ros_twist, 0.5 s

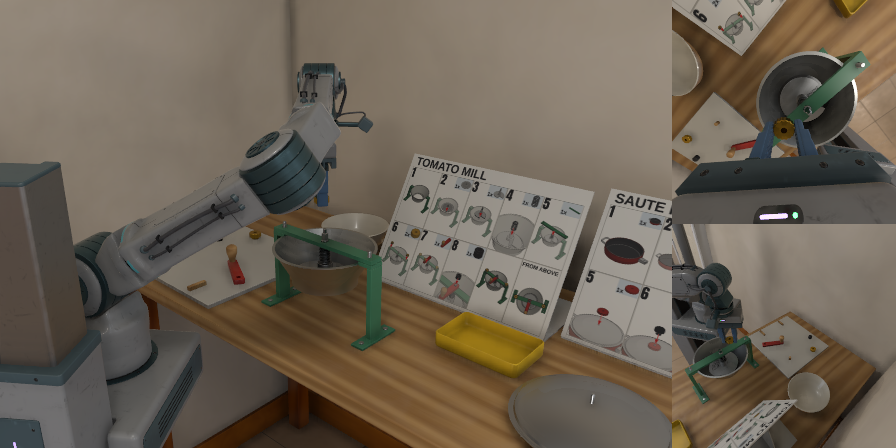R 360 -328 242, 0 0 -100, -97 -26 0, 29. Camera -849 -505 656, 93 11 -36, 12 -99 0

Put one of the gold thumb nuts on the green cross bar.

twist: {linear: {x: -0.195, y: -0.164, z: -0.028}, angular: {x: 0.01, y: 0.00, z: 0.46}}
gripper: {position: 0.019}
